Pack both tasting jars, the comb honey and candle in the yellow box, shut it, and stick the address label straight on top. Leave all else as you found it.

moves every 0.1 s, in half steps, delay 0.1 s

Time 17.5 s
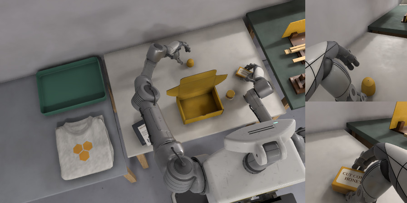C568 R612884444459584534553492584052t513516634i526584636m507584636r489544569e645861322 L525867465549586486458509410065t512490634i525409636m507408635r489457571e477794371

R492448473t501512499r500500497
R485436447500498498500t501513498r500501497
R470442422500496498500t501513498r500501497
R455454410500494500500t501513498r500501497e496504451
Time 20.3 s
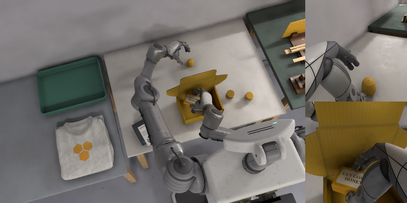C568 R534861397453585525534491594051t513515634i526583635m507583636r489546560e623861334 L525867465549586486458509410065t512490634i525409636m507408635r489457571e477794371

Rt500513498
Rt500513498
R502512499500502500500t500513499
R504536501t500513499
R504558501500502500500t500513499e519502490
R502570500500502500500t500513498e521502489
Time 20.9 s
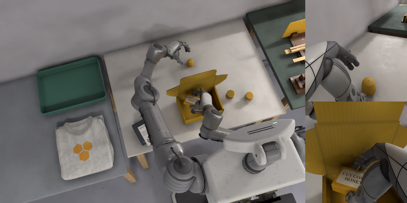C568 R534866397453585525535491593051t513515634i526583635m507583636r489546560e625861332 L525867465549586486458509410065t512490634i525409636m507408635r489457571e477794371

R502568499t500513498m500494498e517502490
R503556497t499513498e514502493
R503542497t499513499e511500497
R500532498t499513499e507500498
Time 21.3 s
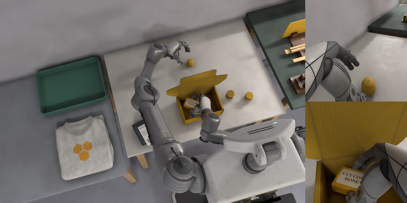C568 R534880397454585526535491593051t513515634i526583635m507583635r489546560e629862330 L525867465549586486458509410065t512490634i525409636m507408635r489457571e477794371

R500522498t500507500i500497500m500497500e502500499
Rt500500499i500501500m500500501
Rm500501500
R502500499t500499500
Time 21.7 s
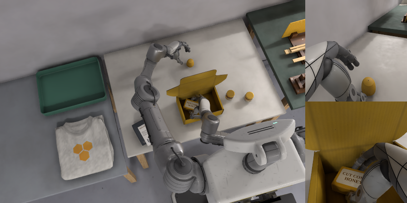C568 R534883397453585526535491593054t513514634i526585635m507584636r489546560e629862329 L525867465549586486458509410065t512490634i525409636m507408635r489457571e477794371

Rt500499500i500501500m500501499
Rt500499500m500501500
Rt499496500i500504500m500504500
Ri500504500
Rt500498500i500504500m500504500r500499503
Rr500498504
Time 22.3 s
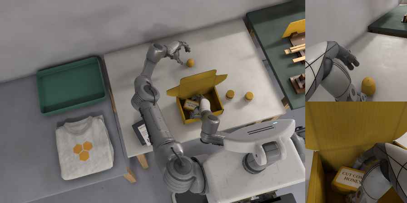C568 R534884397453585526535491593062t512510634i526589635m507588635r489546560e629862329 L525867465549586486458509410065t512490634i525409636m507408635r489457571e477794371

hold
Rm500501500
hold
Rt500501500r500500501
R500486498r500500504
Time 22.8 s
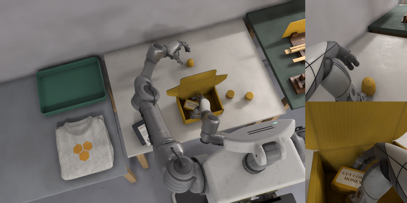C568 R534884397453585526535491593063t512510633i526590635m507590635r489544564e629862329 L525867465549586486458509410065t512490634i525409636m507408635r489457571e477794371

R500462498r500499505
R500434498r500499505e484498514
R500410498e476496521
R502416499500492502500t500499500i500502500m500502500r500500502e495492536
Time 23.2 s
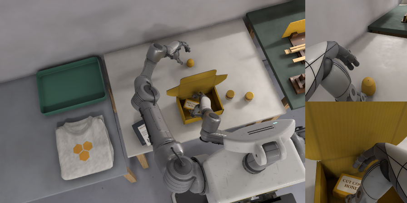C568 R534874397453585526536491593063t512511634i526590635m507590635r489543570e628862330 L525867465549586486458509410065t512490634i525409636m507408635r489457571e477794371

R509444496501478504500e534488546
R524472494501466504500e572486541
R541482492501462504500e593482530
R560484491500462506500e614474523
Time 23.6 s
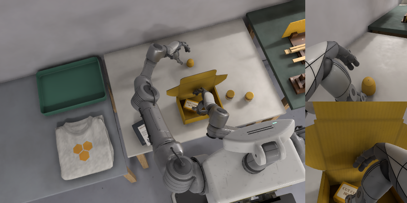C568 R537864396448583518519491598065t512510634i526592635m507592635r489543571e633860337 L525867465549586486458509410065t512490634i525409636m507408635r489457571e477794371

R579486491500464506500e635462520
R593490499500466506500e650446520
R605494508499468504500e657426516
R610496514499470504500e652410510
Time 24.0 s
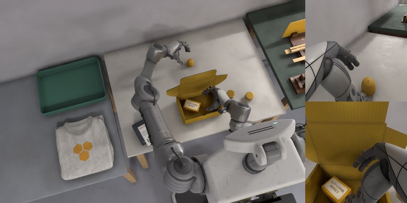C568 R556861395442581502491491599065t512510634i526592635m507592635r489543571e668848342 L525867465549586486458509410065t512490634i525409636m507408635r489457571e477794371

R610494520501474504500e645398508
R609498526501478504500e628390508
R605500533500480502500 L499496496
R603502541500480502500
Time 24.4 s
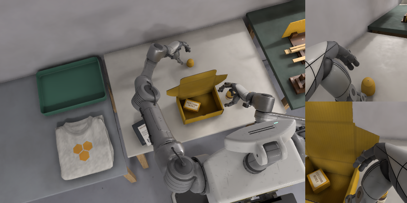C568 R579861400441580492474491596065t512510634i526592635m507592635r489543571e696826343 L525867465549586486458509410065t512490634i525409636m507408635r489457571e477794371

R600502546499480504500
R586506553501480504500
R561516561501480502500
R538518553501486502500
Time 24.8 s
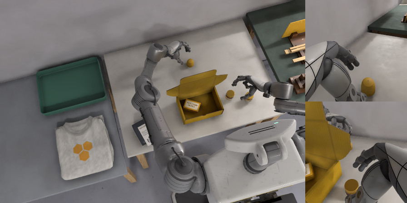C568 R596863411441579483460490591065t512510634i526592635m507592635r489543571e707803349 L526867465548586486458509410065t512490634i525409636m507408635r489457571e477794371

R517508529500494500500
hold
R498498493
hold
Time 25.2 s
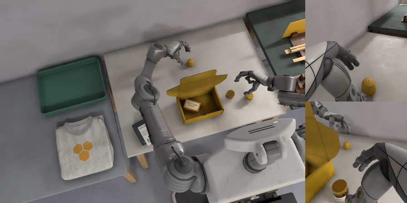C568 R599865415441578481458490590065t512510634i526592635m507592635r489543571e707799353 L525867465549586486458509410065t512490634i525409636m507408635r489457571e477793371

hold
hold
R497498497
hold
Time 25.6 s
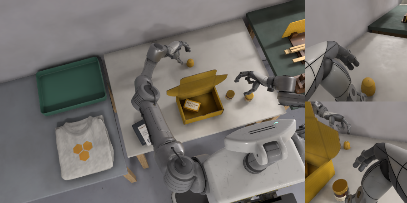C568 R599865415441579481458490590065t512510634i526592635m507592635r489543571e707799353 L525867465549586486458509410065t512490634i525409636m507408635r489457571e477793371

R497498495
hold
hold
R479520493
R460544488t500503500i500498500m500498500
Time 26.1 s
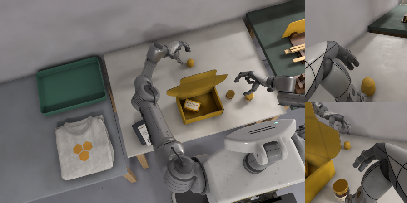C568 R598865414441579481458490590065t512510634i526592635m507592635r489543571e706802353 L525867465549586486458509410065t512490634i525409636m507408635r489457571e477793371

R453554484t501506500i500495500m500495500 L499498496
R459548483i500495500
R467540483t501505500i500495500m500495500
R475532485t501504501i500495500m500495500
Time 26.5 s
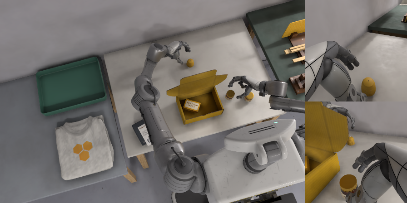C568 R589876412441578481458490590055t513515634i526587635m507587635r489543571e700815351 L525867465549586486458509410065t512490634i525409636m507408635r489457571e477793371

R486518490t501504501i500495500m500495500
Ri500495500m500495500
Rt501504500i500495500m500495500
Rt501505500i500495500m500495500
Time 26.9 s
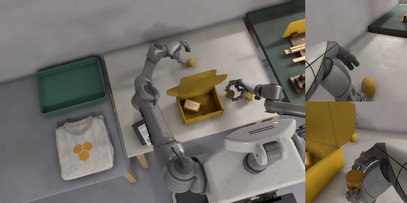C568 R587879410441578481458490590045t513520634i526581635m507581635r489543571e698818350 L525867465549586486458509410065t512490634i525409636m507408635r489457571e477793371

Ri500495500m500495500
Rt501504500i500495500m500495500
Rt500501500i500499500m500499500
Rt500506499i499498499m500499499
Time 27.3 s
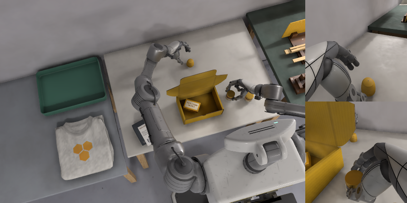C568 R587879410441579481458490590037t514523635i526576636m507576636r489543571e698818350 L525867465549586486458509410065t512490634i525409636m507408635r489457571e477793371

Rt501510498i499496499m500497499r500500497
R499498498t501513497i499494499m500495498
Rt501512498r500500497
R499496498t501512498i499493499m500494499r500500497
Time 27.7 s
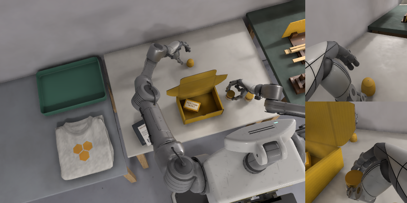C568 R587879410441579481458490590035t514525634i526577635m507576635r489543568e698818350 L525867465549586486458509410065t512490634i525409636m507408635r489457571e477793371

R499482498t501511498r500500497
R497466495500498500500t501512498r500501497
R491440485500488500500t501512497r500501497
R484420473500478500500t501512498i500494499r500501497
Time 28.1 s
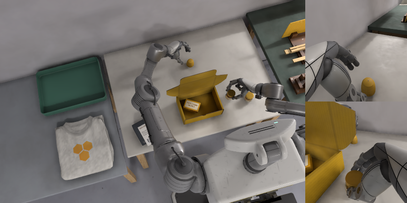C568 R587875410441579480457490590035t514525634i525576636m507576636r489544565e699816351 L525867465549586486458509410065t512490634i525409636m507408635r489457571e477793371

R472412458500472500500t500512498r500501497e512404567
R456418445500470502500t500511498m499494498e500418566
R439432439500470502500t500512498r500501498e481444565
R423448439500470500500t500512498i499495499r500501499
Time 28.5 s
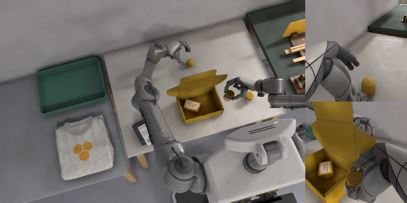C568 R578857399446578469439489578034t514525634i526575636m506576636r489545561e701798365 L525867465549586486458509410065t512490634i525409636m507408635r489457571e477794371

R409466444500472500500t500512498m500494498r500501499
R401480452500472500500t500512497
R395492461500474500500t500512497
R391500466500474500500t500512497
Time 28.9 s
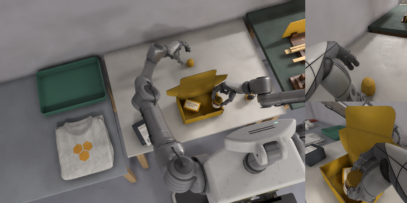C568 R559853389454579459424489565034t514525634i526575636m506576635r489546560e687801379 L525867465549586486458509410065t512490634i525409636m507408635r489457571e477793371

R392506472498474500500t500511498
R392508477500472500500t500511498e386494582
R402508481500470500500t500511498e384468584
R418508483502470500500t500512498e389448577
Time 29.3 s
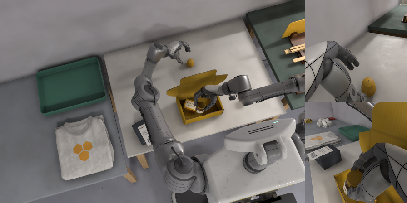C568 R538855384463578449413490548034t514525634i526575636m506576635r489546560e665801395 L525867465549586486458509410065t512490634i525409636m507408635r489457571e477793371

R453504492502480500500t500512498e427454549
Rt500512498
Rt500512498
R503496497t499512498
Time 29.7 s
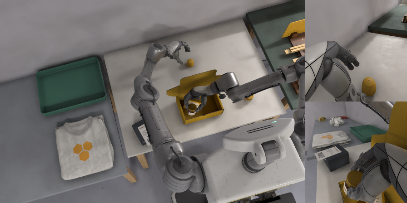C568 R532856383468578447409490540034t514525634i526575636m506576635r489546560e656795401 L525867465549586486458509410065t512490634i525409636m507408635r489457571e477793371

Rt499512497
Rt499512497
R499512498t499512497 L505510497500492500500
R497536497t499511498 L517532496500476500500
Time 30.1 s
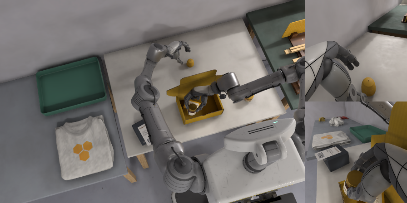C568 R532857383468578447409489540034t514525634i526575636m506576635r489546560e656796401 L526867465549586487460509409065t512490634i525409636m507408635r489457571e477793371

R497558497t499511498 L528550495500472500500t501497500i500503500m500503500
R499572498t499511498 L533556492500478500500t501495500i500505500m500505500
R500568498t499512498 L534554490500488500500m500505500
R500558498t499512498 L529546491t501496500i500505500m500505500
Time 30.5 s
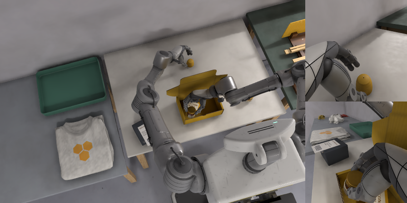C568 R531870383468578447409490540034t514525634i526575636m506576635r489546560e653804399 L532879465550586494474508404057t513486634i525413636m507413635r489457571e478800369

R500542498t499512498 L519530490t501496500i500505500m500505500
R499532496t499512497 Lt501496500i500505500m500505500
R499520496t499506499i500498499m500497499 Lt501496500i500505500m500505500
R500510498t500499500i500499500m500499500 Lt501496500i500505500m500505500
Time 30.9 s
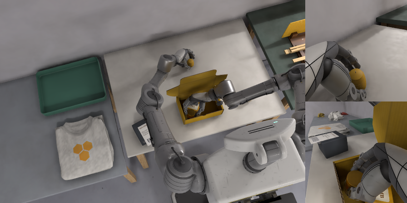C568 R531877383467578447409489540034t514525634i526576636m506576635r489546560e652808397 L534883464550586494475509404046t513481634i525419636m506419635r489457571e481804368

Ri500501500m500501500 Lt501496500i500505500m500505500
Rt500499500 Lt501496500i500505500m500505500
Ri500501500m500501500 Lt501496500i500505500m500505500
Rt500499500i500501500m500502500 Lt500501500i500505500m500502500
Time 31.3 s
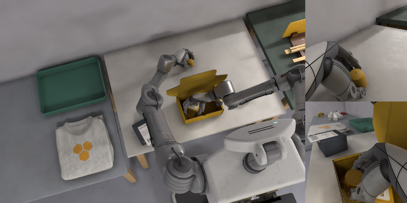C568 R531878383468578447409489540038t514523634i526577636m506577635r489546560e652808397 L534883464550586494475509404037t514478634i525425636m506424635r489457571e481804368

Rt499495500i499505500m500505500r500500501 Li500506500m500499500
Ri499507500m500505500r500498505 Li500506500
Ri499504500r500497507 Lt500498500i500501500m500501500
Rt500499500r500497507 Lt501492499i500501499m500504499r500500499
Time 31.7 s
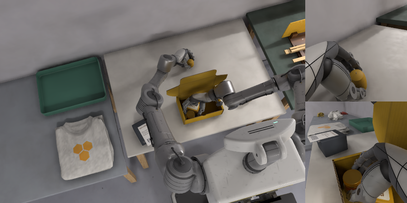C568 R531878383468578447409489540048t513518634i525584636m506582635r489544565e652808397 L534883464550586494475509404037t514480634i526430636m507424636r489457571e481804368

Ri500499500r500499506 Lt501491499i499502499m500505499r500500497
Rt500501500 Lt501492499i499504499r500500497
Lt501492499i499505499m500505499r500500497
Rr500500501 Lt501491499r500500497
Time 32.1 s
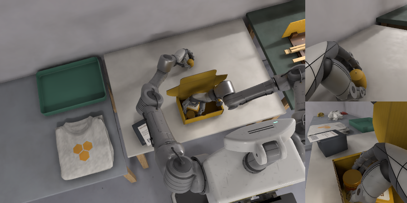C568 R531878383468578447409489540048t513518634i525583636m506582635r489543570e652808397 L534883464550586494475509404034t514477634i525429636m507425635r489457569e481804368

R499488498 Lt501491499r500500497
R499472498 Lt501491499r500500497
R499454498
R500438498 Lt500491499r500499497
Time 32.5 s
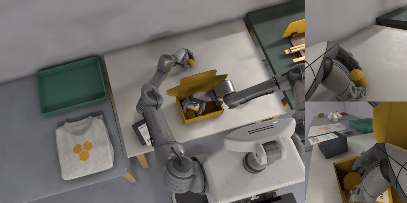C568 R531875383468578447409489540047t513519634i525583636m506582635r489543571e652807397 L534883464550586494475509404034t514477634i525429636m507426636r489457565e481803368

R516434494500492500500t500497500i500503500m500503500 L501490496t500491499
R542444490502478500500t499494500i500506500m500506500 L501476496t500491499r500499498
R568458491504472499500t499492500i500508500m500509500 L486464484t500491498r500499498
R590470496504474499500 L460456461500498500500
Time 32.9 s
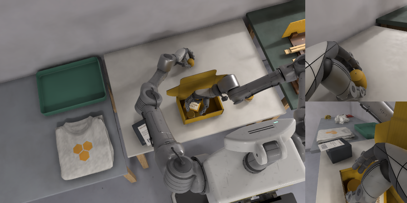C568 R537863382472579445406488531055t513515634i525587636m506587636r489543571e654794402 L534880464550586494475509404034t514477635i525429636m507426636r489455562e479802368

R599482499504476499500e454320536 L437458438t500491498m500505498r500498499
R604488504504478499500 L427468423500496500500t500489498i500505499
R605492510502476499500 L424480417500496498500t501488498i500506499m500506498
R604496521502476499500e470418503 L427486413500496498500t501487497i499506498
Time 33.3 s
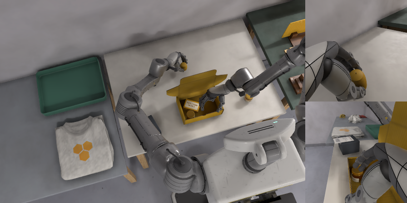C568 R558860382481581445402487515064t512511634i525591636m506592635r489543571e651761409 L522873452550587496477509403033t514477634i526430636m507426635r489453561e459793362

R602500528502476499500e495456497 L429488414498496500500t501487497
R600506536502478499500e518482492 L432490412498494500500t501488497
R598506544502476499500e518496494 L435488409498494500500t500488498r500500499
R594506551503476497500e516504496 L436488405498494500500t500488498
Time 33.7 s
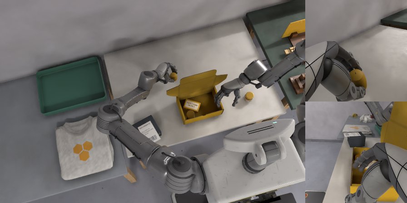C568 R581861390490583445401487497064t512511634i525591636m506592635r489543571e653750407 L505870432550587499482509402033t514477634i525430635m507426635r489453561e436788342

R586504557503476497500e513514497 L442486405499492498500t500488498
R582504566502476499500e517524496 L447488402499490498500t500487498
R577502571502474499500e519538497 L454484397500488500500t500487498
R574500575502472499500e510546501 L463480395500488500500t500488498
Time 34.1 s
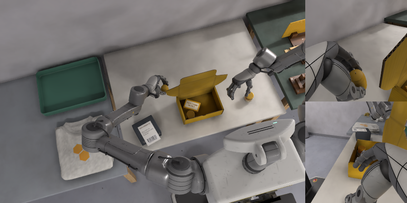C568 R597861404500584446403488480064t512511634i525591636m506592635r489543571e659754405 L494867412550587503490509401033t514477634i525430635m507426635r489453560e424785321

R565502568504468499500e501548502 L480480394498484500500t500488498
R552506555506466500500 L497478392499480498500t500488498
R532508535505472497500e477534511 L527476402500474498500t500488498
R513502514 L563476423500470500500t500487498
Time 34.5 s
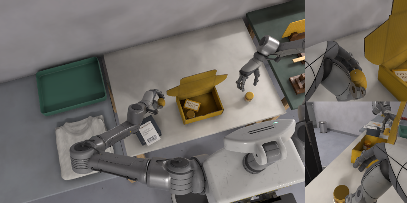C568 R608862415510586450408489461064t512511634i525591636m506592635r489543571e659760406 L492863393549586509502509400033t514477634i525430635m507426635r489453560e418783305

L593478450498470500500t500487498e512536519
R504500501500498500500 L608482474498470500500t500487497e527560556
L613488496500470500500t500488497e545580584
L612492512500472500500t500488497e563592599
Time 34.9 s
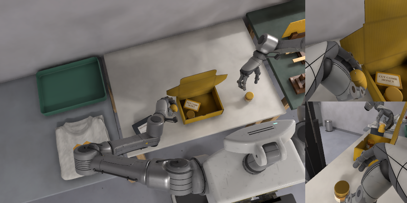C568 R610863416513586451410490457064t512511634i525591636m506592635r489543571e657762406 L513859385546586521527509404033t514477634i525430635m507426635r489453560e422795309

L612494523500472500500t500488498e582596608
L610494528500472500500t500488498e600596608
L609496534500470500500t500488498e616592604
R501498496 L607500540500470500500t500487498i500505499e630584597
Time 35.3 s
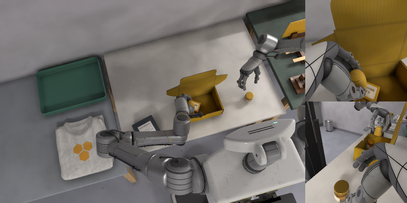C568 R609863416513586451410490457064t512511634i525591636m506592635r489543571e657762406 L535858391541586530546509412033t514477634i525430635m507426635r489453560e441815330

L601502542500468502500t500487498e637574585
L590504542500464502500t500488498e639564569
L576504534502462500500t500488498e630552550
L556508525502462500500t500488498i499505499e614542531
